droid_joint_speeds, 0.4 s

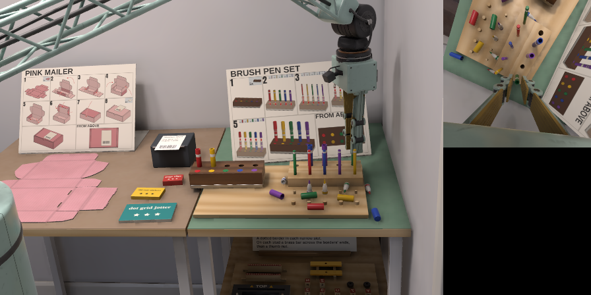R joints 44 72 51 0 57 -153, 783 -732 884, 0 0 -100, 95 32 0, 24. Torso joints 252. Base. Camera -761 -641 1519, 91 16 -38, 14 -99 -9

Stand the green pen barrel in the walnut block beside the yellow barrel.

[0.00, 0.01, -0.02, 0.00, 0.01, 0.00, 1.00, 0.000, 0.000, 0.000, 0.000]
